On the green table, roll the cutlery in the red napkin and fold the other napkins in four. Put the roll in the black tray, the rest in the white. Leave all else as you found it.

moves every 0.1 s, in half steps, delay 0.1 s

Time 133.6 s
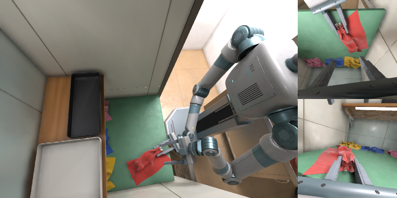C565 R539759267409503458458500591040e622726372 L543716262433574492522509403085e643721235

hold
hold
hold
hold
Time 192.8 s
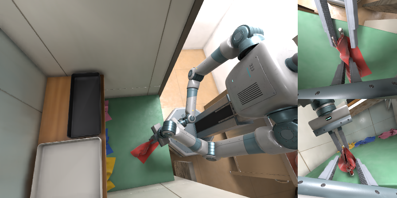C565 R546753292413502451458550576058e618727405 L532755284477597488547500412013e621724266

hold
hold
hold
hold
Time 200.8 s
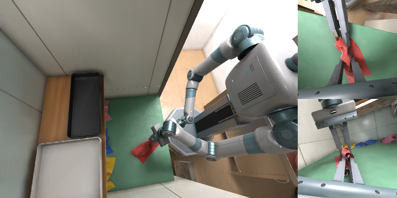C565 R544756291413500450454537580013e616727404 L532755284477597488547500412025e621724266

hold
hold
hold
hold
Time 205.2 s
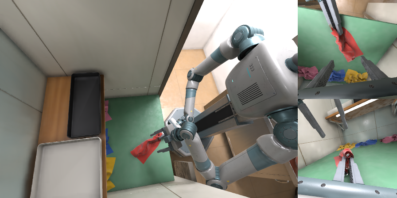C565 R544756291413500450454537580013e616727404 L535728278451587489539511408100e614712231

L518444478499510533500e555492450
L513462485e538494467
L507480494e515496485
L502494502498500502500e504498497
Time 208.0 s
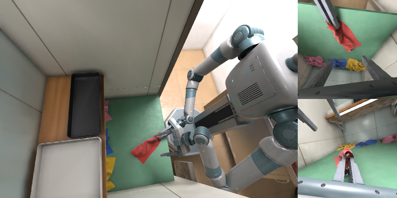C565 R544756291413500450454537580013e616726404 L538719274436577492532516407100e624710221

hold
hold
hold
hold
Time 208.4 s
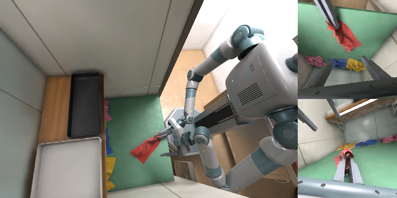C565 R544756291413500450454537580013e616726404 L538719274436577492532516407100e624710221

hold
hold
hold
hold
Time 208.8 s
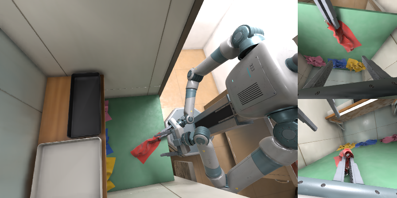C565 R544756291413500450454537580013e616726404 L538719274436577492532516407100e624710221

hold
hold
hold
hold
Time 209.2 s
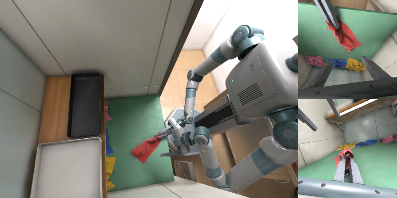C565 R544756291413500450454537580013e616726404 L538719274436577492532516407100e624710221

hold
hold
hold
R502498500512500508500
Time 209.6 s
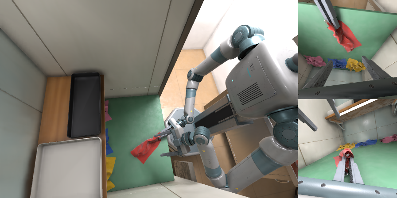C565 R544756291413500450454537580013e616726404 L538719274436577492532516407100e624710221

R502498498523498513500
R502498498532498518500
R502498498535498519500
R504498497535500519500e492500500
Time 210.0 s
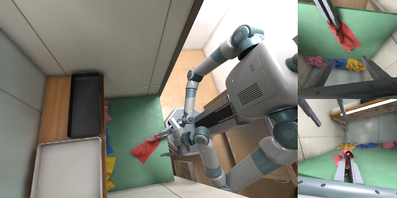C565 R544756291414501449451521584013e616726404 L538719274436577492532516407100e624710221

R504498497535500519500
R502498498535500519500
R502498498535498519500
R502498498535498519497
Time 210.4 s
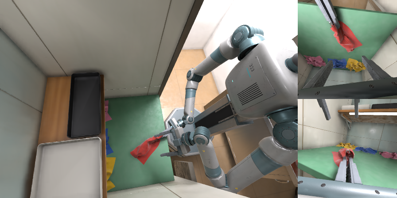C565 R544756290414501449449496586007e615726403 L538719274436577492532516407100e624710221

R504498497534498517500
R504498497534500517500
R504498497535500519500
R502498498535500519497
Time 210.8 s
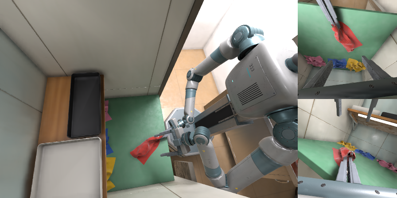C565 R544756289414503449450472582005e615726403 L538719274436577492532516407100e624710221

R502498498535498519500
R502498498535498519500
R502498498535498519500
R502498498535500519500
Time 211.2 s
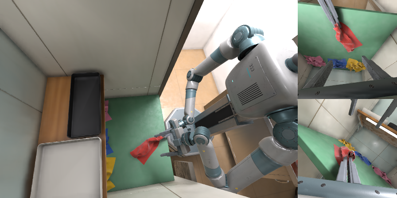C565 R544756289414504449455448573004e615727403 L538719274436577492532516407100e624710221

R502498498535500519500e493498495
R504498497535500519500
R502498498533498520500
R504498497532498518500
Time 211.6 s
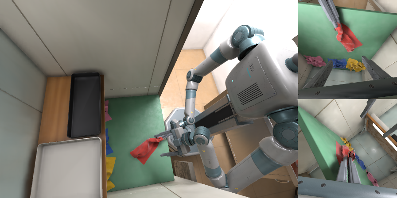C565 R545756288414505450462429559004e614726402 L538719274436577492532516407100e624710221

R502498498532498518500
R504496497533498520500
R502496498533498520500
R504498497533498520500
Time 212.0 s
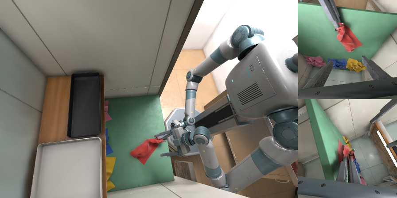C565 R545756287414506450470414542004e614726401 L538719274436577492532516407100e624710221

R502498498530498518500
R504498497530498518500
R502496498532498518500e487496497
R504496497533496520500
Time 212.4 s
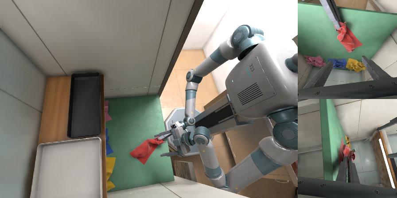C565 R545756286414506450480405523004e614726401 L538719274436577492532516407100e624710221

R502498498533496520500
R504500497531498520500
R502498498531498520500
R504496497532498518500
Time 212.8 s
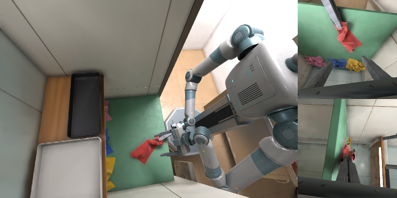C565 R545756286414506449492400502004e612726400 L538719274436577492532516407100e624710221

R502498498532498518500
R502498498532498518500
R502498498533498520500
R504498497533498520500
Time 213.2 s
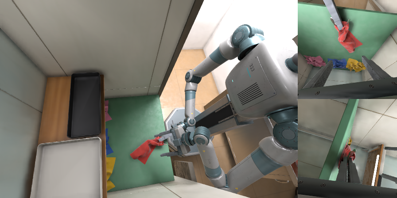C565 R545756285414507450503402482004e611726399 L538719274436577492532516407100e624710221

R504498497533498520500
R504498497532498518500
R502496498532498518500e487498497
R502498498530498518500
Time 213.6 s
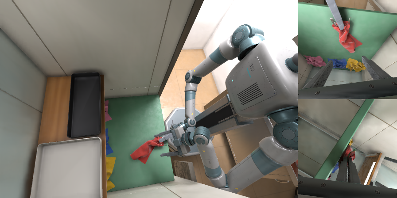C565 R546756284414507450515409462004e611726399 L538719274436577492532516407100e624710221

R502498498530498518500
R502498500521498512500
hold
R502498502
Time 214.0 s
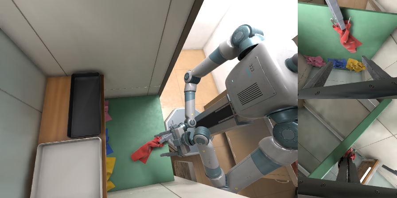C565 R545756283414508450523418447004e609725398 L538719274436577492532516407100e624710221

hold
hold
hold
L495514505496496489497
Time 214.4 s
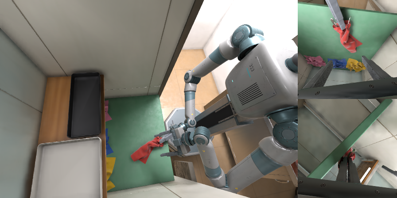C565 R546756283414508450523418447004e609725398 L538719274436577492532516407100e624710221

L488530511491492477500
L482542514488488470497
L483544518487488468500
L484542520487488468497e406464518
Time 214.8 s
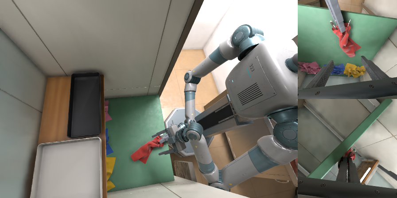C565 R546756283414508450523418447004e609725398 L535725275448584484538507408095e617711227

L485540517487488468500e380418474
L486540509485486468500e369394460
R496500501 L505510503502500498500 B500500500
hold
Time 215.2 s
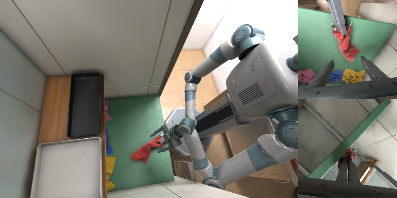C565 R546756283414508450523418447004e609725398 L535728277456588480541500409092e608708230

hold
L504496501500500500497
R504496501
hold
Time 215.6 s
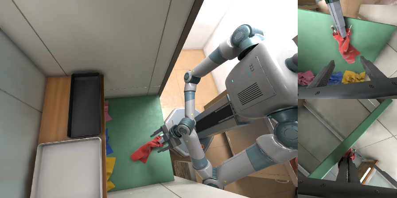C565 R545756283414508450523418447004e609725398 L535731277458588480542499409089e608709230

hold
hold
L500508500497500507496
L500514498494498511500
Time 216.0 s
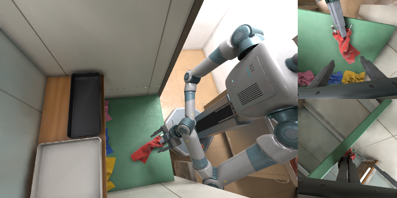C565 R546756283414508450523418447004e609725398 L535730277457588480542499409085e608709230

L500522498493498516500
L499520496494498518500
L500522498494500518500
L497522496493500516500
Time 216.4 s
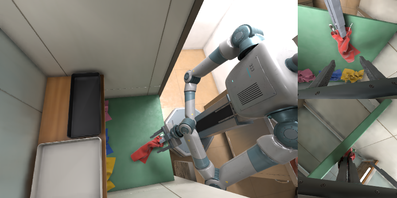C565 R546756283414508450523418447004e609725398 L535734276450583476543500410085e612710229

L495524497494496511500
L494528499497492505500
L490530502498490502500
L490530502500490500500
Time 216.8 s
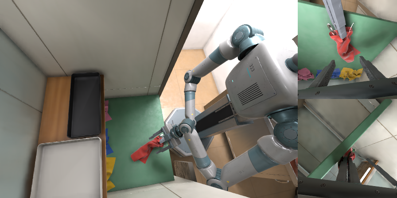C565 R546756283414508450523418447004e609725398 L533739276445579472545500411085e616711228

L494520501
hold
hold
hold
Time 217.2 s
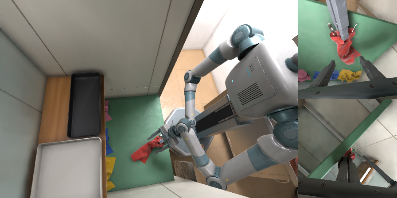C565 R546756283414508450523418447004e609725398 L532743276447579470549500413085e616712230

hold
hold
L500498502
hold
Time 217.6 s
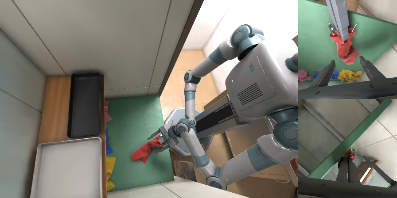C565 R546756283414508450523418447004e609725398 L532743276447579470549500413085e616712230

L501498504
hold
hold
hold
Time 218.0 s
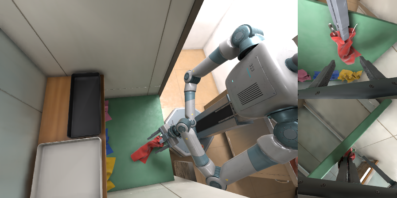C565 R546756283414508450523418447004e609725398 L532743276447579470549500413085e616712231

Le504506507
L500498502e520520526
Le537536547
Le548542563
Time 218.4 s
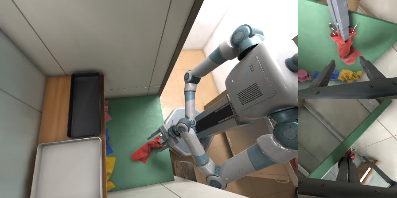C565 R546756283414508450523418447004e609725398 L532743276447579470548500413085e617714232

Le552544573
Le551540579
Le551538585
L500496500498498502500e548534590
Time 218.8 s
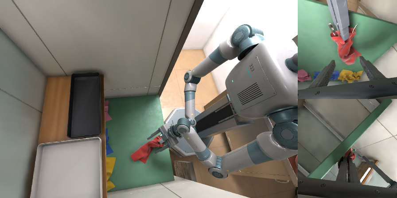C565 R546756283414508450523418447004e609725398 L532743276447579471548500412085e626721244

L502498500e536524574
Le519512543
hold
hold
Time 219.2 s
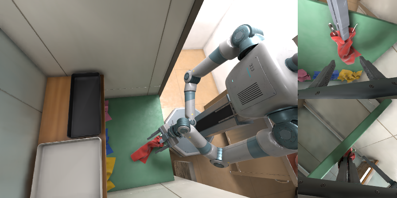C565 R546756283414508450523418447004e609725398 L532743276447579470549500413085e633726257

L502500502500500500497
L503508504504500491497
L503518504510498481500
L501524504515498476500
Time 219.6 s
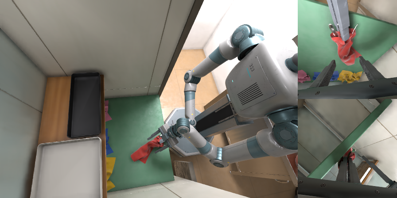C565 R546756283414508450523418447004e609725398 L532744276449581471549500413082e633726258

L499526504515498474500
L501526506515498474500
L503524505515498474496
L503524505517498474500
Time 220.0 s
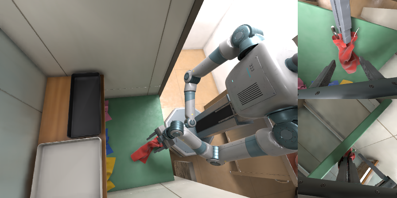C565 R546756283414508450523418447004e609725398 L532749277463590478550500414078e627725260

L503524505515498476500e467492519
L500524502511498483500
L500526500
L500526498
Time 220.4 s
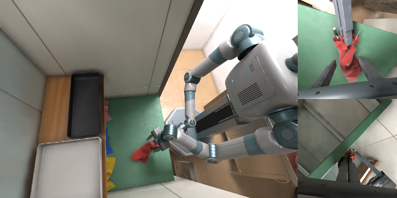C565 R546756283414508450523418447004e609725398 L532754277476596486551500414078e622724263

L500526498
L498526498
L498524498
hold
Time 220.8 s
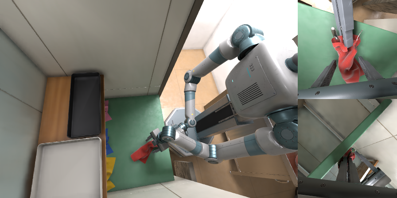C565 R546756283414508450523418447004e609725398 L531759277476596486552500414078e623724262

L502506500
hold
hold
hold
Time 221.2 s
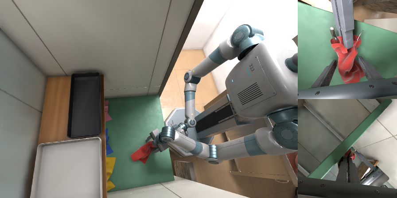C565 R546756283414508450523418447004e609725398 L531761277476596486552500414078e623724262

L499500504500500500496
L497500507
L497500507500500500496
hold
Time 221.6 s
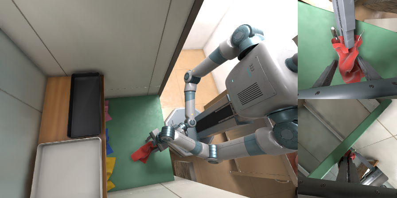C565 R546756283414508450523418447004e609725398 L531761277476596486552500414070e623724263

L502498502500500500496
L502498500
L502498500500500500496
hold
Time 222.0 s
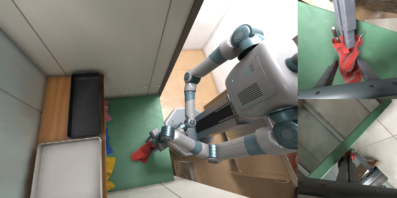C565 R546756283414508450523418447004e609725398 L530761277476596486552500414062e623724263

L502498502500500500496
hold
L502498502500500500496
hold
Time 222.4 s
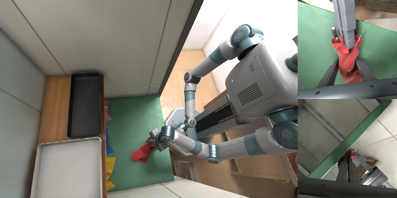C565 R546756283414508450523418447004e609725398 L531761277476596486552500414054e623724263

L500498500500500500496
hold
L500498500498500500496
L502498502
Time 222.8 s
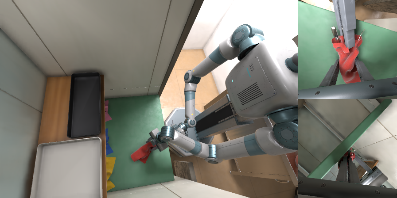C565 R546756283414508450523418447004e609725398 L530761277476596486552500414046e623724263

L502498502500500500496
hold
L502498502500500500496
hold
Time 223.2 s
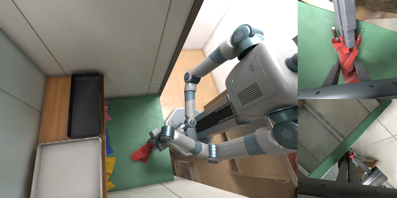C565 R546756283414508450523418447004e609725398 L530761278477596486552500414038e623724263

L502498502500500500496
hold
L502498500500500502496
hold
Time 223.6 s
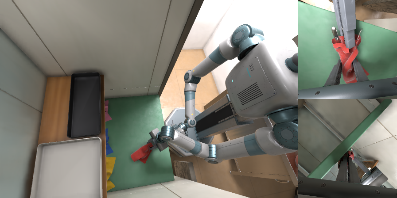C565 R546756283414508450523418447004e609725398 L531761278477596486551500414031e623724263

L502498500500500500496
hold
L500498502500500500496
hold
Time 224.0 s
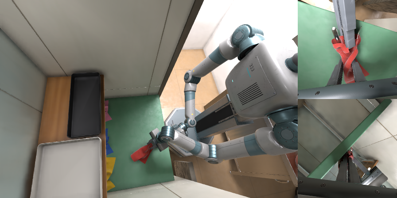C565 R546756283414507449524418448004e609725398 L530761278476596486551500414024e623724262

L502498500500500500496
hold
L502498500500500500496
hold
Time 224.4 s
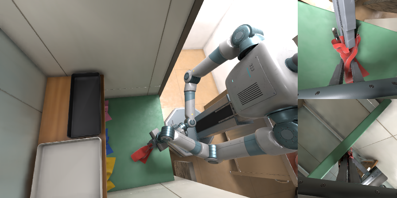C565 R546756283414507449524418448004e609725398 L530761278476596486551500414020e623724262

hold
hold
L502498500498498500496
hold
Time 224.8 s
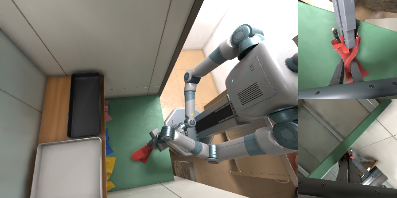C565 R546756283414507449524418448004e609725398 L530761278476596486551500414019e623724262

L502500500500500500506
L500500500500500500500
hold
R502500502500502500510
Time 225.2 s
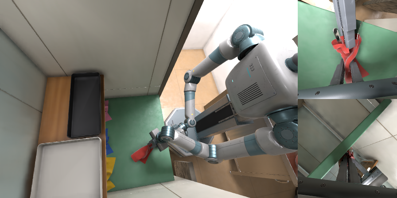C565 R546756283414507449524418448004e609725398 L531761278476596486552500414018e623724263

R502498502500502500509
R502498502 L502498502500500500506
L502498502
L502498502500500500506
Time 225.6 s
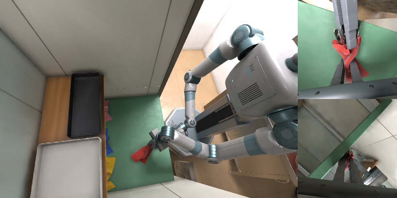C565 R546756283414507450523418448013e609725398 L530761277476596486552500414017e623724262

hold
R502498502
R512498508
R521496514
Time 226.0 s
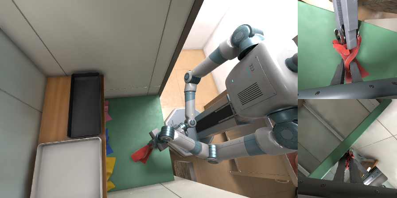C565 R546756283414507450523418448013e609725398 L530761278477596486552500414016e623724263

R528496519
R530494518
R530496518500500500500 L502498500500500500506
R530496516
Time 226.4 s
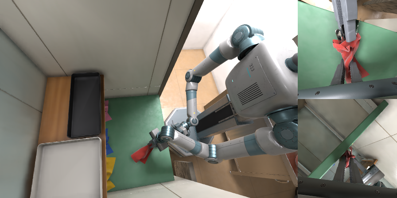C565 R550755286414508450523418447013e612726400 L531761278477596486552500414015e623724263

R528496519
R528496517 L500500502500500502506
R530494516
R530494516 L502498502500500500506
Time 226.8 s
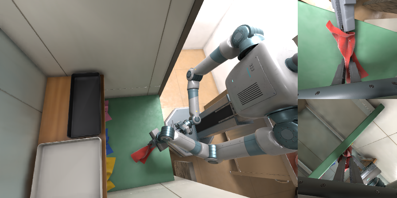C565 R555755289414508450523418447013e615726404 L530761278476596486552500414012e623724262

R530496518 L502498500
R528498519
R519498512
hold
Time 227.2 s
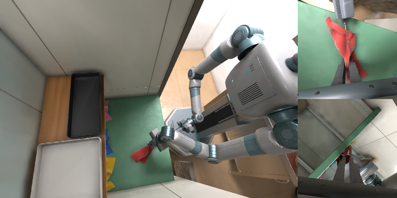C565 R561755292414508450523418447013e618727407 L531761277477596486552500414012e623724262

hold
hold
hold
hold
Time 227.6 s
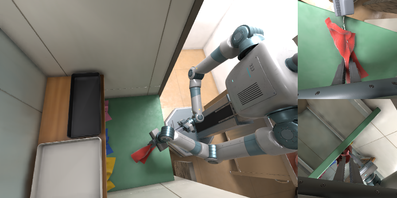C565 R561755292414508450523418447013e619727408 L530761277477596486552500414012e623724262

hold
R500498500
hold
hold
